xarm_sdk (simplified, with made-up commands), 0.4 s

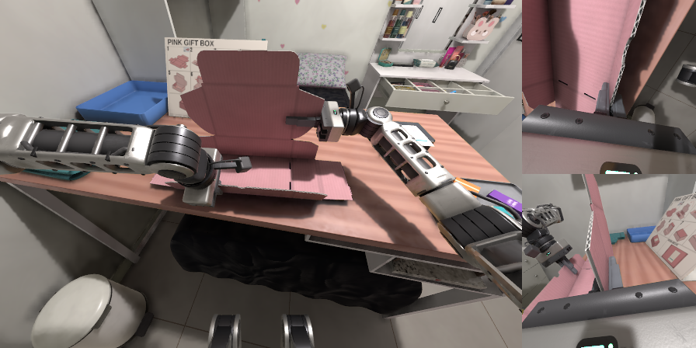R 542 -78 157, 11 99 -1, 99 -11 11, 2. L 401 108 40, 42 -5 -90, -90 9 -43, 2. Base. Head 0 46. Camera 121 0 384, 70 0 -72, 0 -100 0
right.set_servo_cartesian([541.7, -77.5, 157.0, 94.1, -83.4, 169.6])
right.set_gripper_position(18)
left.set_servo_cartesian([401.1, 108.0, 40.1, -154.7, -0.4, -96.1])
left.set_gripper_position(19)
base.move(0.0, 0.0, 0.0)
head.move(-0.1, 45.8)

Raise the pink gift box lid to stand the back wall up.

right.set_servo_cartesian([595.3, -83.4, 135.2, 268.2, -80.1, -4.8])
right.set_gripper_position(0)
left.set_servo_cartesian([400.5, 107.3, 26.1, -154.6, -0.5, -96.2])
left.set_gripper_position(0)
base.move(0.1, 0.0, 0.0)
